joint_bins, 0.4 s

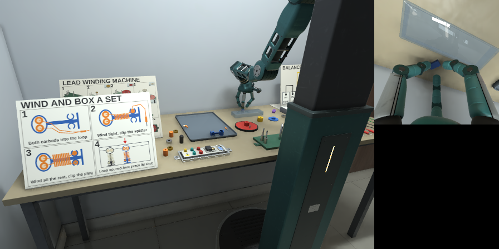R joints -1 22 68 -40 -93 -83, 510 -62 41, 5 -1 -100, 10 100 0, 30, tips 0 -23 152, 20 12 152, -20 12 153. Torso joints 771. Base. Camera -636 615 468, 88 -24 -40, -26 -97 1

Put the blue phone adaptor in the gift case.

129 139 95 130 140 136 51 128 128 128 128 128 128 128 128 128 128 128 128 128
